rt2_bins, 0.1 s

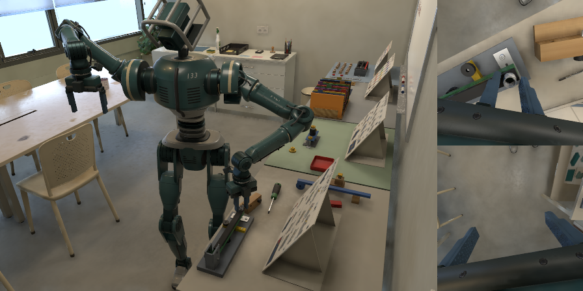R 390 -253 483, 0 0 -100, 0 100 0, 110. L 353 289 80, -1 -1 -100, -60 80 0, 31. Base. Camera 1439 435 925, -87 -18 -46, -19 98 -3

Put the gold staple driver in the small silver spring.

0 128 128 128 128 128 128 0 126 130 138 128 128 126 167 128 128 128
